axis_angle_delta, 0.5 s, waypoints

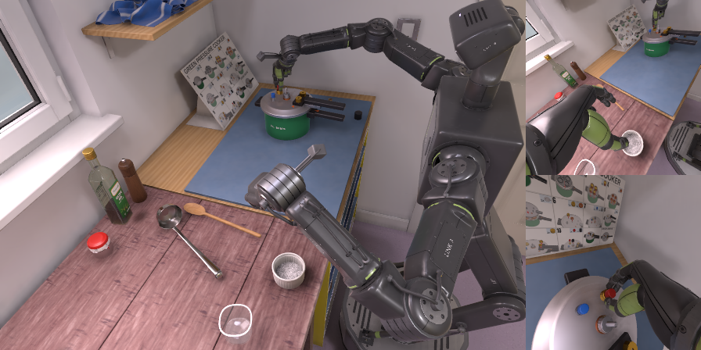R 652 -341 185, 3 2 -100, 54 -84 0, 15, tips 14 31 124, 24 60 125, 6 61 125, -10 43 56, -22 42 51. L 400 352 283, -17 -29 -94, -87 50 0, 74, tips 15 -2 124, 23 -91 125, 6 -91 125, -10 -40 66, -21 -39 59. Base. Camera 194 870 877, 32 -67 -67, -93 -36 -7

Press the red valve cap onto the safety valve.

right position: 0.0 0.0 0.1; gripper: 2.9; thumb: 0.1 -0.5 0.0; index: 0.0 0.9 0.0; middle: 0.0 0.7 0.0; ring: 0.0 -0.1 0.5; little: 0.1 -0.2 0.6
left position: 0.0 0.0 0.0; gripper: 7.5; thumb: 0.0 0.0 -0.1; index: 0.0 0.0 0.0; middle: 0.0 0.0 0.0; ring: 0.0 0.0 0.0; little: 0.1 0.0 0.0
base: 0.0 0.0 0.0
